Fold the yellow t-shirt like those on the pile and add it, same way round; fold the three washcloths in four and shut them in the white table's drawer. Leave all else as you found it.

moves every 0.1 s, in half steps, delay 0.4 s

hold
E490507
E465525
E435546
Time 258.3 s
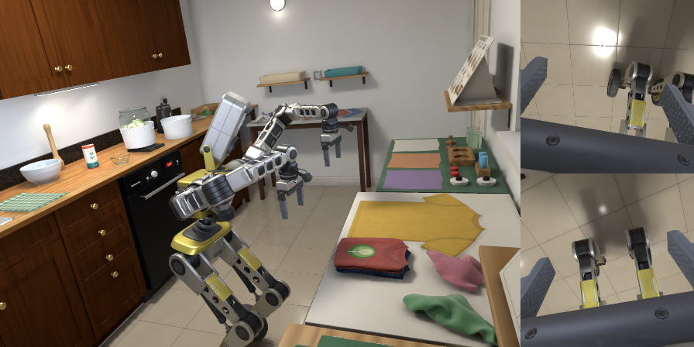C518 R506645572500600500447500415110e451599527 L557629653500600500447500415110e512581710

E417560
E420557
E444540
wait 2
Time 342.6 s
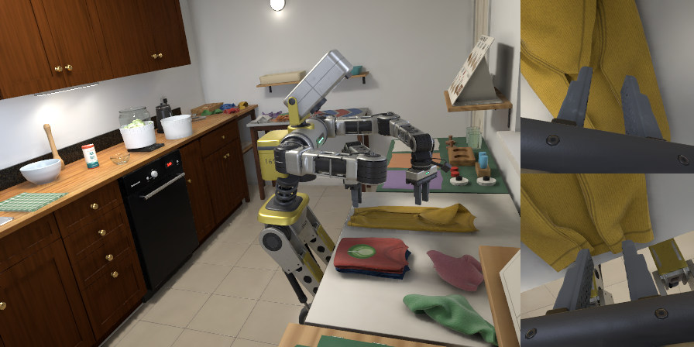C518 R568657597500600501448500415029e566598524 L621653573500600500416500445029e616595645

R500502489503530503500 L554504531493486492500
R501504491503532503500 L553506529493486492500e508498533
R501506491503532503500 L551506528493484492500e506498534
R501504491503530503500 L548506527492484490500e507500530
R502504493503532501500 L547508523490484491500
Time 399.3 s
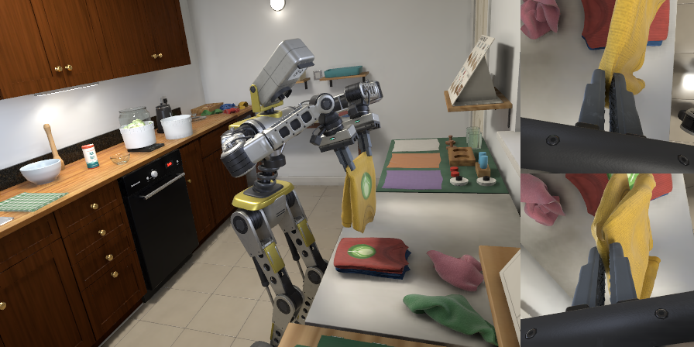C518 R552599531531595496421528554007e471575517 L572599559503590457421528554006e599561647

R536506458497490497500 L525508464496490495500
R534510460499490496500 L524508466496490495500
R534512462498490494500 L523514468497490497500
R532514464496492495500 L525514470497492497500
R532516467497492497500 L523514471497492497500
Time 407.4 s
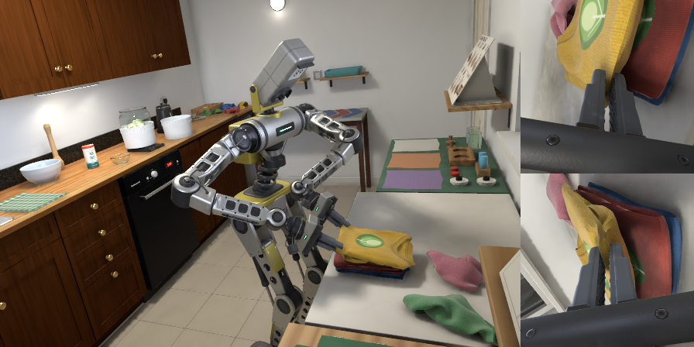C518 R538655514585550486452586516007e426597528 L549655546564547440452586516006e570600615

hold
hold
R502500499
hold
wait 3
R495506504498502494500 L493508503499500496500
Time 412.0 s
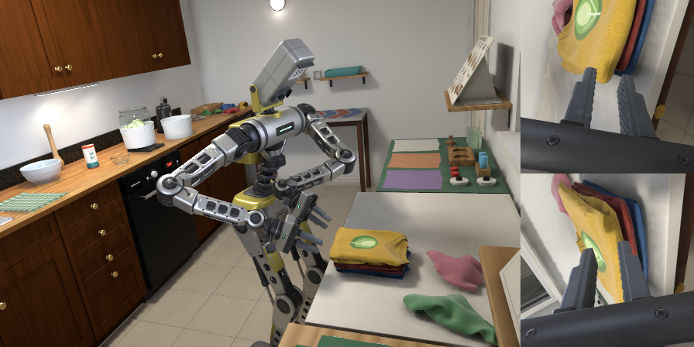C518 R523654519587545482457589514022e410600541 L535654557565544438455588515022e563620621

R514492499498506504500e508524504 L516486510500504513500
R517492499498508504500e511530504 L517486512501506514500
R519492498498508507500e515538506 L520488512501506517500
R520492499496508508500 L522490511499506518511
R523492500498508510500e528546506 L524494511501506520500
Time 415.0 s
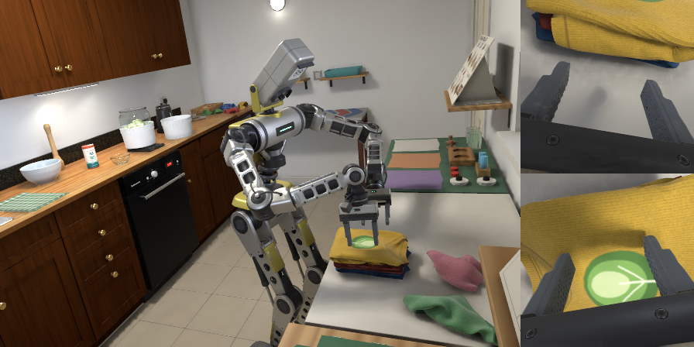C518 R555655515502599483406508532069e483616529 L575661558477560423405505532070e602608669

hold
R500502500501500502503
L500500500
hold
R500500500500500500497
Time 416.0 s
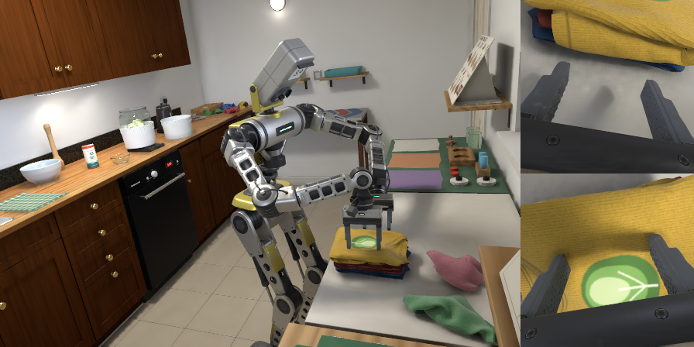C518 R555658515495599487405500533078e487615529 L575664556474558423405500532070e601609666

R500508500500500500503
R500512500
R502512499
R500510500499500498497
R501512502
R500512500
R500512500
R500512500
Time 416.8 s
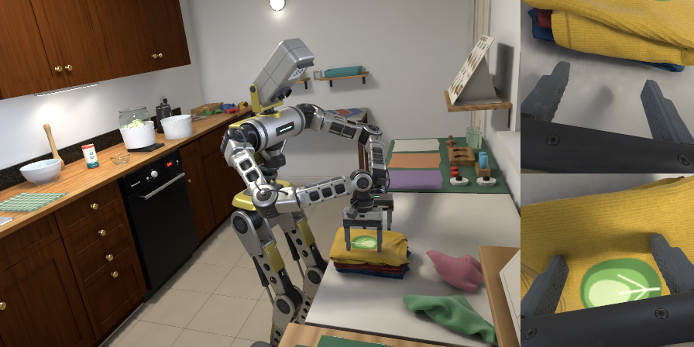C518 R555660515495599487405500533081e487615530 L575664556474558423405500532070e601609666

R500512500
R501514502500498500503
R500500500500500500500
R500498500501500502500
R500502500
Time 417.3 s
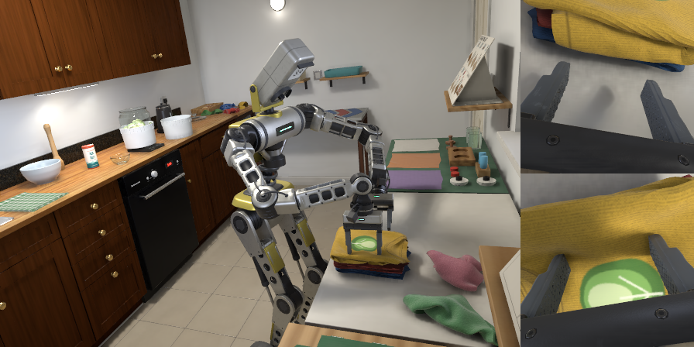C518 R555662515496599486406501533078e486616530 L575664556474558423405500532070e601609666

hold
hold
hold
R500502500500500500497 L497500490
L494500479
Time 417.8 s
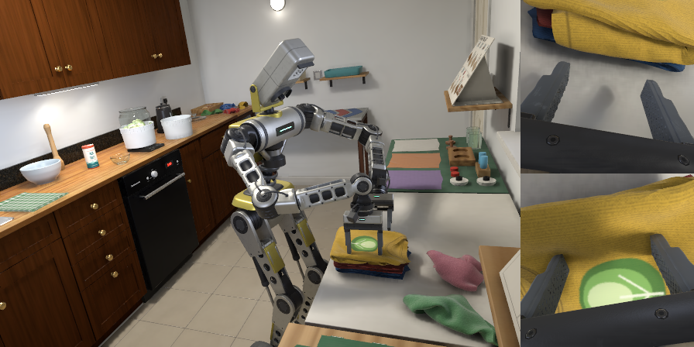C518 R555662515496599486405500532081e486616530 L575664556474558423405500532070e601609666

L491500476
L492500478
L495500478
L494500479
R500502500500500500503 L494500479
L494498479
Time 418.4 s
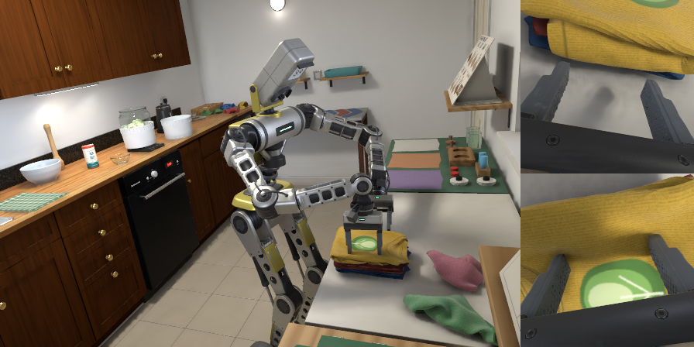C518 R555662515496599486405501532078e486616530 L574664553474558423405500532070e600610663

R500502500501500502497 L495498478
L492496478
L494496479
L494496479
L495496481
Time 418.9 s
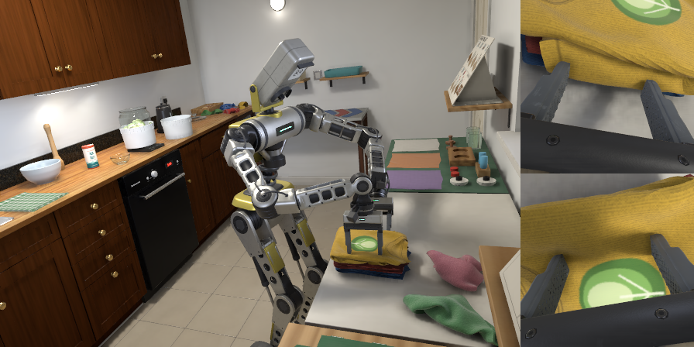C518 R555662515496599486405501532080e486616530 L572664547474558423405500532070e598611658

L492496483
R500502500500500500503 L493498488
L495498491
L498500494
hold
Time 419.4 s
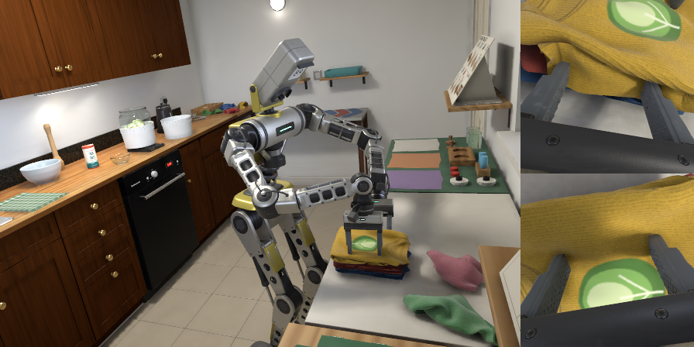C518 R555662515495599486405500532077e487616530 L571663542474558423405501532070e597611653

L500502503
L501500507
L505500516
L508500527
L513498536e515490532
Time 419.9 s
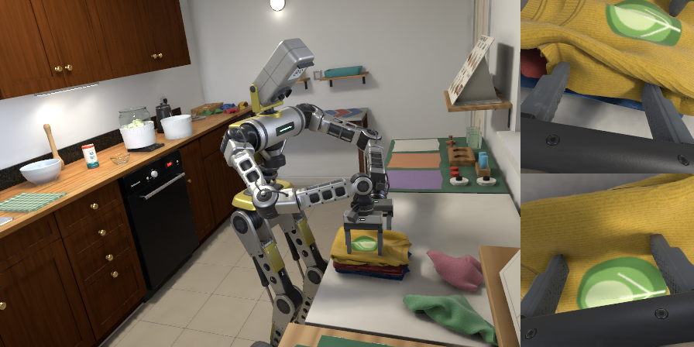C518 R555662515495599486405500533080e487616530 L570662540474558423405501532070e596611651

L514496540
L515496544
L515498547
L511498530
hold
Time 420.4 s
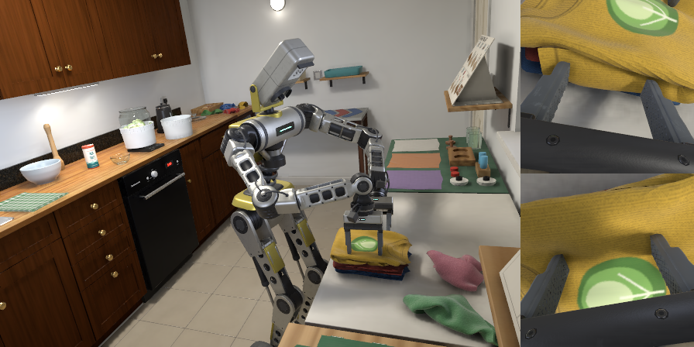C518 R555662515495599486405500533080e487616530 L572662546474558423405501532070e598610656

hold
hold
R500498500 L500496503
R500494500 L499492506503502500500
R500490500 L502490509504502499500
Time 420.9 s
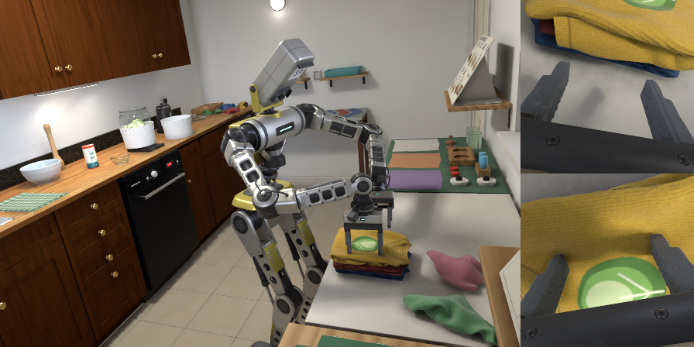C518 R555662515495599486405500533080e487616530 L575661554474558422405501532070e601608665

R500488500500498500497 L502490509506502498500
R500486500 L503488510506502498500
R500484500 L503488513506504498500
R500484500 L504486517509504498500
R500482500 L503484520509504498500
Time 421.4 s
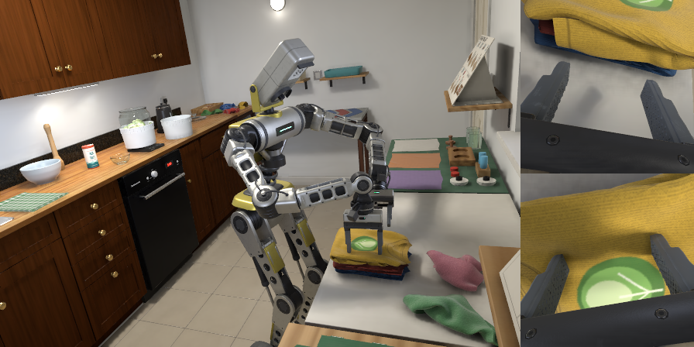C518 R555661515495599486405500532080e487615530 L575660555473559423406500533070e602607666

R500480500 L507484525507504497500
R500478500 L508482529507504497500
R499478498502500499503e500482490 L512482534510504497500
R499478498e497476487 L513482538512504496489
R499476498e498478488 L514482543512504496500
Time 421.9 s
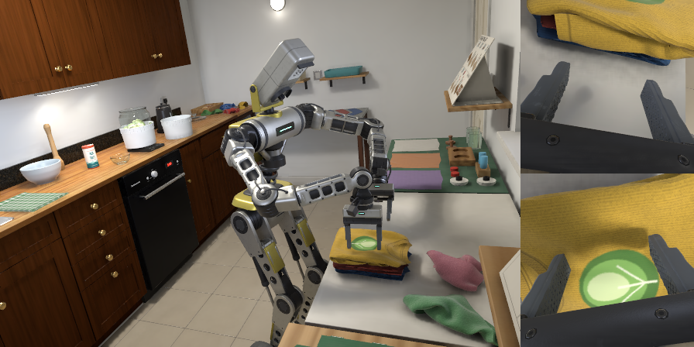C518 R555657515495599486405500532077e487614529 L576656559473565429407500536070e603603668

R499476498e498482491 L516482546513506494500
R499476498503500495500e490480488 L520482553515508493500
R496476495504500489500 L522482559518510491500
R494474492506500488500 L525484567520512489500
R494476492507498487490 L530484573518512491489
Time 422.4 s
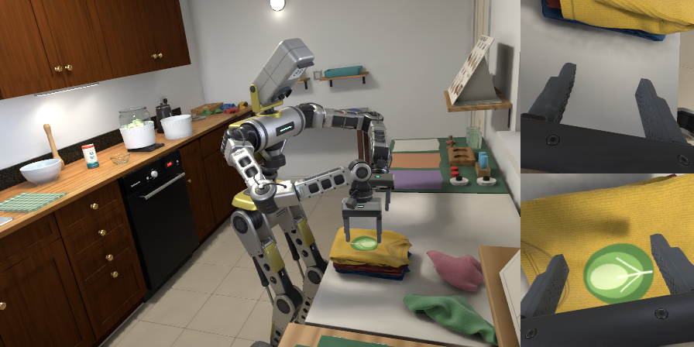C518 R555651515496599487405500532080e486609526 L579652568473571435408500539059e606597674

R491476492506498488500 L533486579518510491500e498472548
R488478489506498488500 L532486582518510491500e495472548
R487480487506498488500 L533488583517510489500e491474553
R487480487504500489500 L535488585517510489500
R487482487504500489500 L535490585517510492500
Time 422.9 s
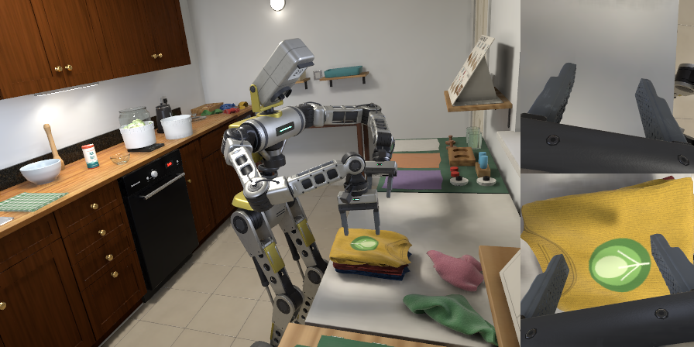C518 R554644513505599491405508531080e481606523 L586646586475583451412501548054e606589684

R487484487504498489500 L534490581515508493492
R488486489504498492500 L532492575512508493500
R488486489503500495492 L531494570512508493500
R491488489502500493500 L527496566511506494500
R491490489502500493500 L525496560511504494500
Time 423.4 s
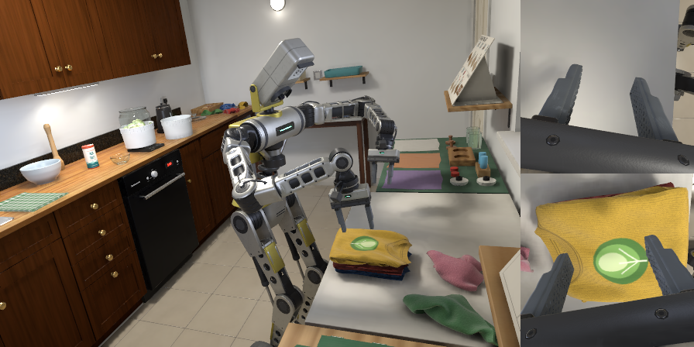C518 R551638510516599495406517531070e473605521 L596643609479592467417501556048e604583699

R491490492503500495500 L524496555509504495500
R491492492503500495500 L523496551509506495496
R492494493503500495500 L520496548507504497500
R494494492502500496497 L518496542506504495500
L512498524
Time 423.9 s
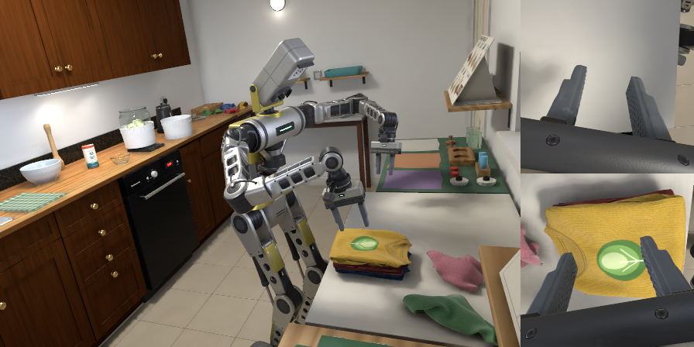C518 R548635507523597498408523531062e468604520 L604641628483596477420500561040e599582711

L503500507
R500500500
hold
hold
hold
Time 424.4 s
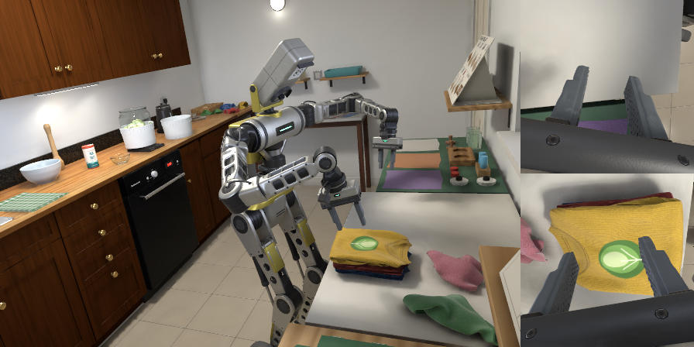C518 R546633505527596500409526531059e464604520 L609640639486598483423500564036e596581717

hold
hold
hold
R498500501
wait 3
B497500504
B488500515
B475499530
R500498503 B462498545
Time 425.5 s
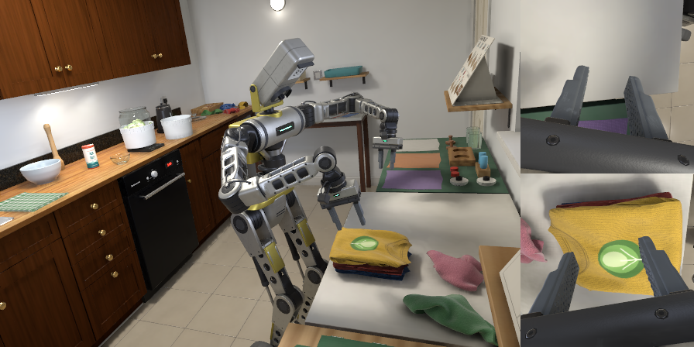C518 R546633506527596500409526531059e464604520 L609640639486598484423500564036e596581717

R500498503 L498498504 B452498556
R501498502500498500500 L498500504 B446497565
R501498502 L499500503500498500500 B443497569
B443496569
B446497565
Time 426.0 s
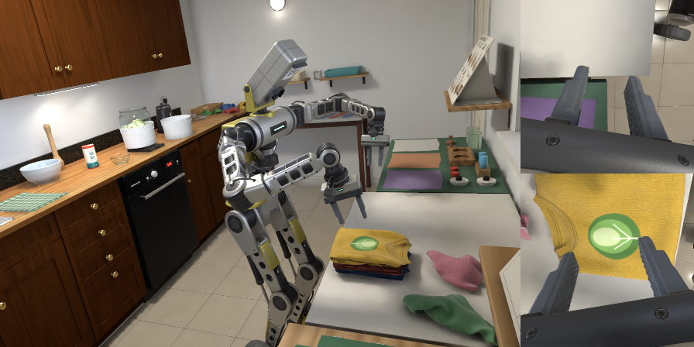C518 R550633520527596503406526521059e467604524 L599640659488598483417500555036e581581731

B453497557
B462498546
R501502498 B474499532
B487500517
R499502496 L503502497500502502500
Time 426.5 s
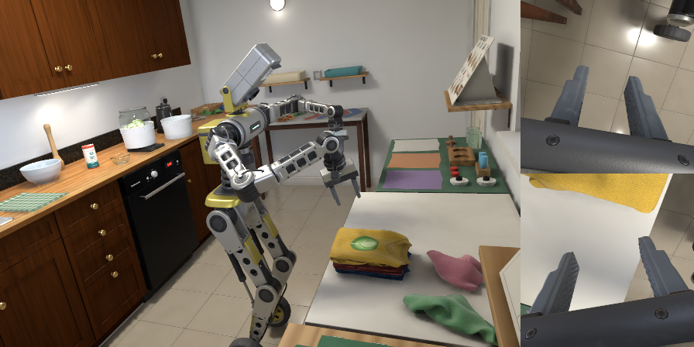C518 R553633556525596510403525496059e472604539 L565640703493598480405500532036e530581768

hold
L501500498
hold
hold
hold
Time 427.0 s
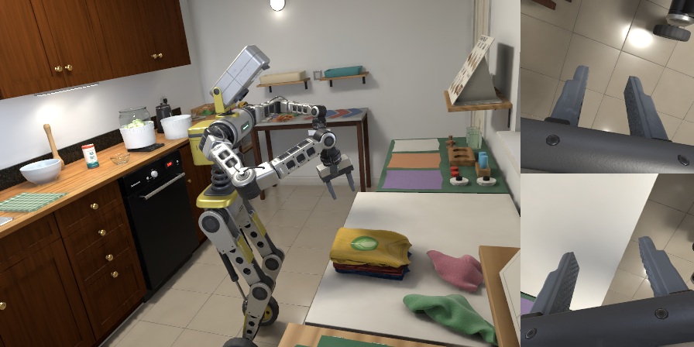C518 R552633567524596512404525488059e472604545 L552640715494598479403499525036e506581779

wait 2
R501502504502502500500
R505506511506506499500
R509512520511512495500e496504499
R511516528517516494500e491506498
R510518535521520495500e491508498
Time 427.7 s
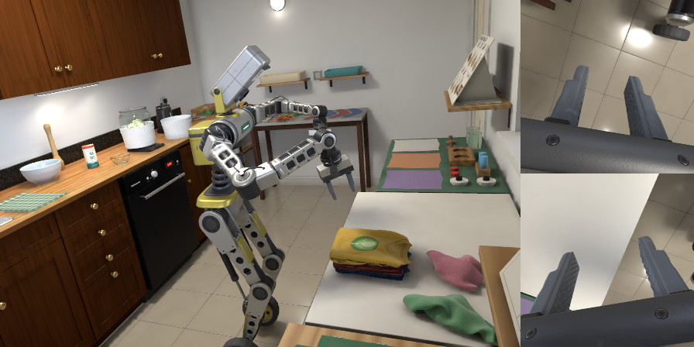C518 R552633567524596512404526489059e472604545 L552640715494598479403499525036e507581779

R512520542526524496500e489510498
R514522550532528496500e487512499
R514524556538532497500e485514499
R513522561543536500500e483514498
R510520566550542502500e481516498
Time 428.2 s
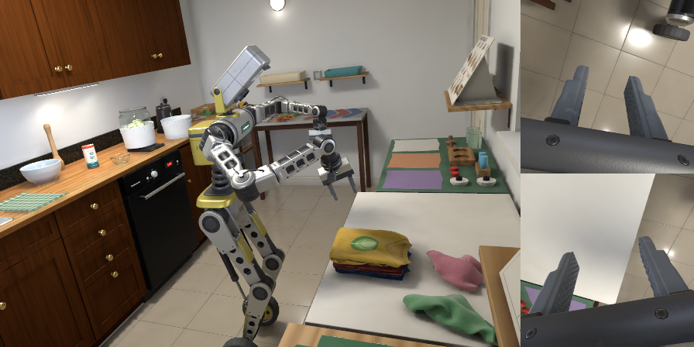C518 R554637574530593522405530506059e471605545 L552640715494598480403499525036e507581779

R508516568557546505500e479516499
R506514568562548510500e477516499
R505510565568550517500e477516499
R502508561573552522500e475518500
R501502555578556526500e473518500
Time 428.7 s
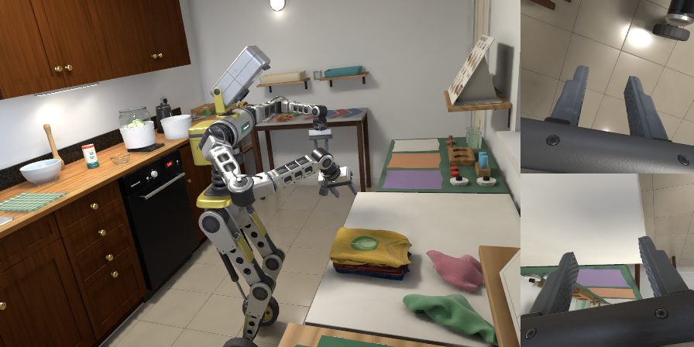C518 R558642590543579544415519549059e467609545 L552640715494598479403499525036e507581779

R499500548581556530500e471516499
R498500535586556535500e471516499
R497502521589558538500e471514499
R496504507590558540500e469514499
R493508496592558540500
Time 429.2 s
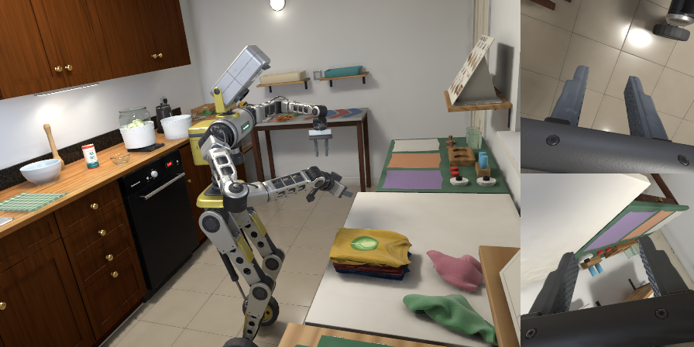C518 R559644607559550564451459577059e461614545 L552640715494598479403499525036e507581779

R490516484592558542500
R487524470592556540500e469512501
R482530461589556536500e466518506
R475536455586558535500e470512503
R469542448582558532500e473506500
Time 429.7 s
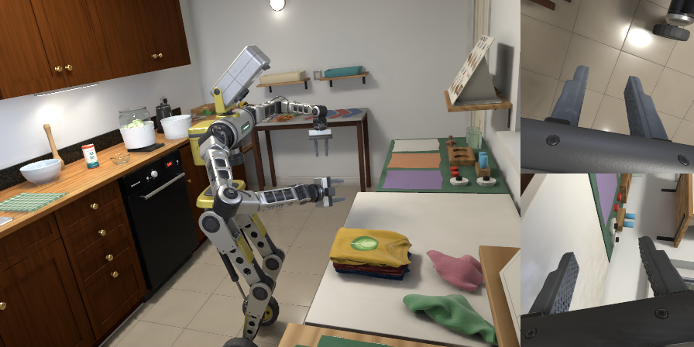C518 R558646610580522556510403524059e453617545 L552640715494598479403499525036e507581779

R462550445576556527500e474506502
R456552445570556524500e476504502
R450550446563554522500e478502501
R446550447558552517500e480502501
R445548451550548513500e482502500
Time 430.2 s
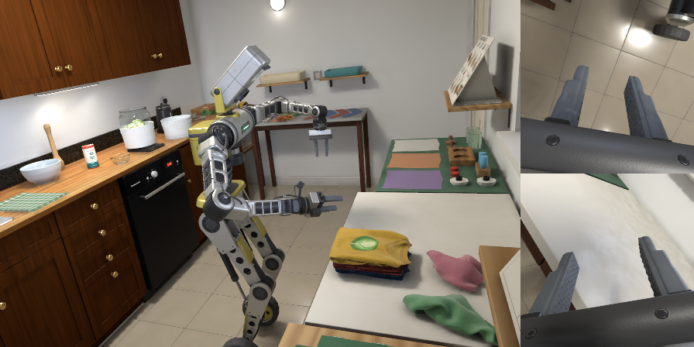C518 R552655600595517526529423444059e445620545 L552640715494598479403499525036e507581779

R446542455542546511500e484502500
R447536461535542508500e486502501
R451532468528536506500e488502501
R457526473522530505500e490500500
R464520480517524504500e492500500
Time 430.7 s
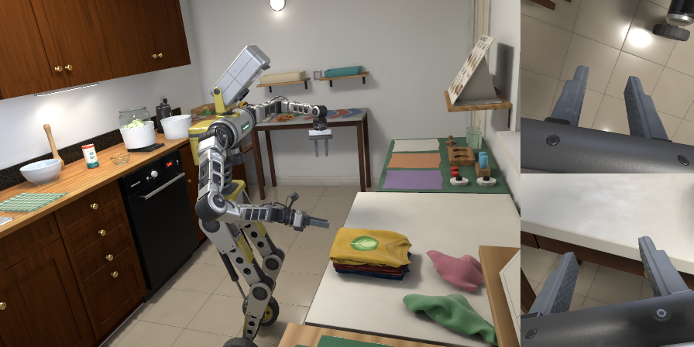C518 R536669584594530488495477403059e439620545 L552640715494598479403499525036e507581779

R474514486513518503500e494500501
R484510492506510501500e496500501
R493504496502504500500
hold
hold
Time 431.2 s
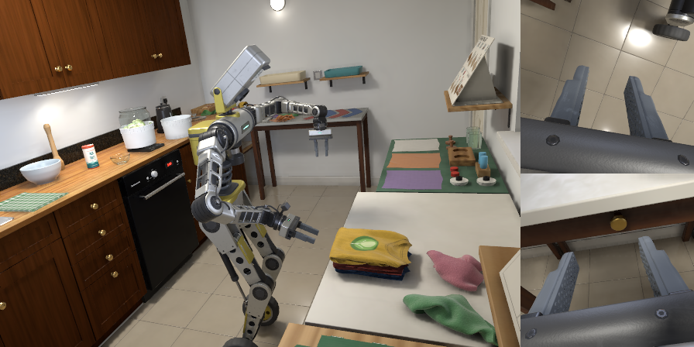C518 R524677577586540469467498406059e436620546 L552640715494598479403499525036e507581779

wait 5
R510504498
R517510494
R522516491500500498500
R524518490499502496500
R530520487499502494500
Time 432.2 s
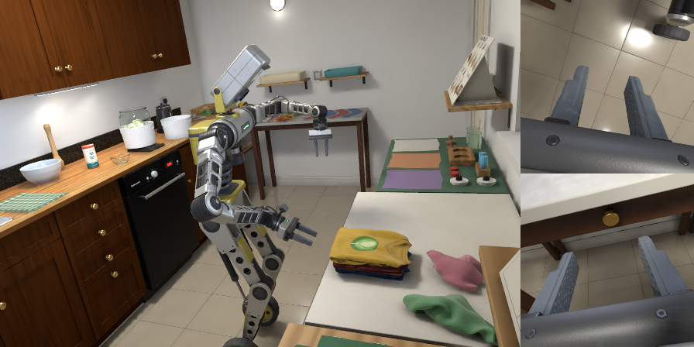C518 R523677576585540467464500407059e435620546 L552640715494598479403499525036e507581779

R537522485499500494500
R543526483499500494500
R547526483499500494500
R547526481499500496500
R547524481497500497500
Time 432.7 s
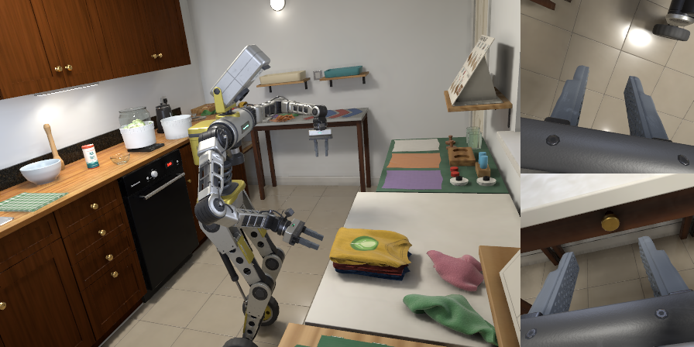C518 R529682573586538466463500407059e438624548 L552640715494598479403499525036e507581779

R545522483e532514515
R543518483500500498491e531510511
R536514485e525508510
R530512489
R524508490
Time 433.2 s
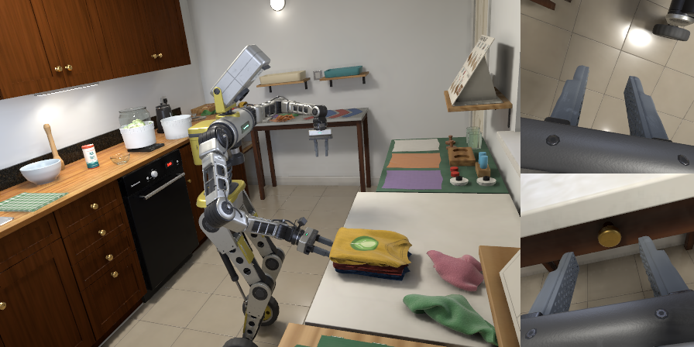C518 R542689568588533465463500407059e445630553 L552640715494598479403499525036e507581779

R519506493500500500500
R511504495
hold
hold
hold
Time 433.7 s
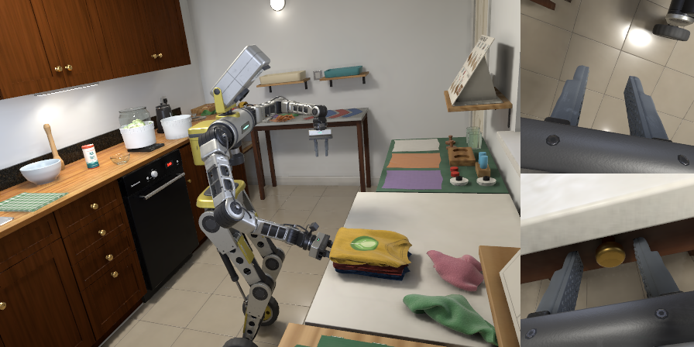C518 R551693564588532465463500407050e451632556 L552640715494598479403499525036e507581779

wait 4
R498502500500500498493
hold
R500500500500500500493
hold
R502498500500500500493
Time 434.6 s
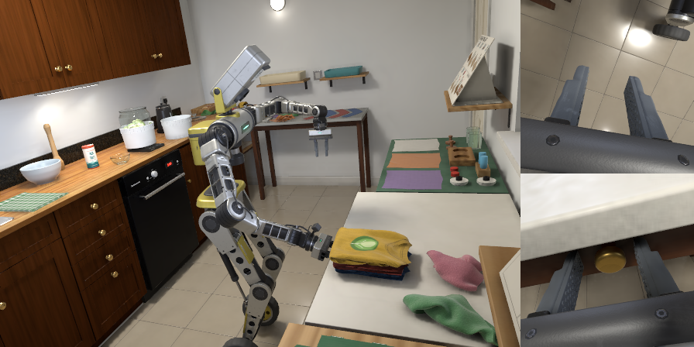C518 R552693564588532465463500407050e452633557 L552640715494598479403499525036e507581779

hold
R500500502500498500493
hold
hold
hold
